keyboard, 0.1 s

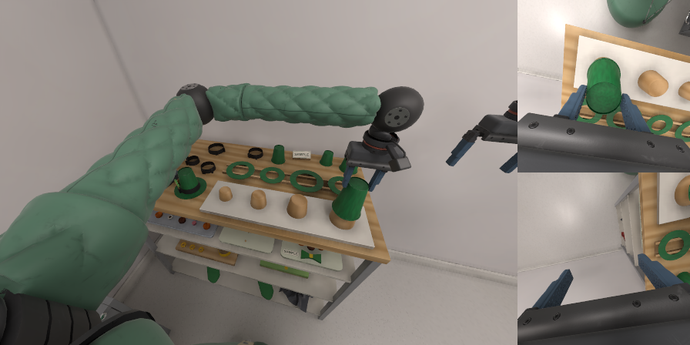R 578 276 363, 0 100 0, -97 0 25, 110. L 278 338 352, 0 100 -1, -97 0 25, 57. Base. Head 14 39. Camera 518, 0 64 77, 100 1 0

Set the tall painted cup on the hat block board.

L> f12 x1
